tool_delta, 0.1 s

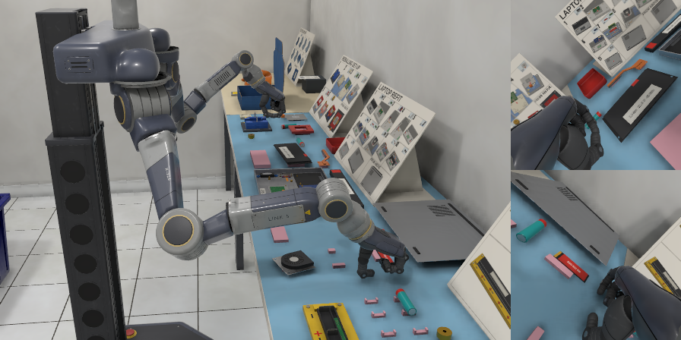R 269 616 961, 6 100 1, 98 -6 21, 19, tips 17 23 106, 17 71 108, 6 43 74, -10 40 66, -21 39 59. L 64 506 1838, 0 100 0, -100 0 7, 0, tips 17 -41 106, 20 -50 107, 7 -45 63, -10 -43 56, -22 -42 51. Base. Camera 620, 0 36 93, 100 0 0

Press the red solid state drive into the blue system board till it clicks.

R499512482503500500501t500500500i500500500m500500500r500500500l500500500 L500500500t503484489i503514489m500500500r500500500l501500501 B500500500
